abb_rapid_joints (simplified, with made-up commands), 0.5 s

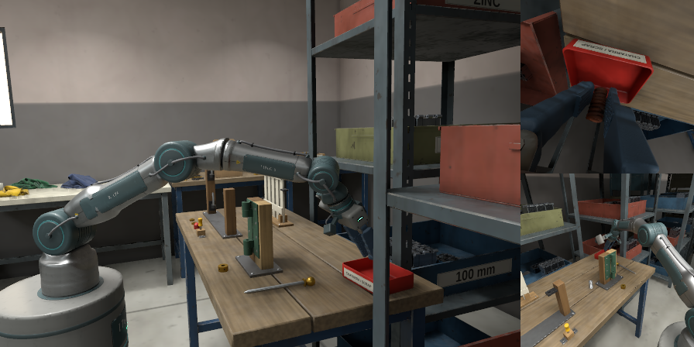R joints 17 56 46 18 52 -37, 859 -197 87, 50 10 -86, -20 98 0, 23. Torso joints 24. Camera 469 -1078 415, 12 99 -12, 99 -13 -3
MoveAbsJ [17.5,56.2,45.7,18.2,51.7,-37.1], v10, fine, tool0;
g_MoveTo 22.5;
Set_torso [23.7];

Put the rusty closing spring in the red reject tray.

MoveAbsJ [16.8,62.4,34.9,17.1,55.3,-34.8], v100, fine, tool0;
g_MoveTo 0.0;
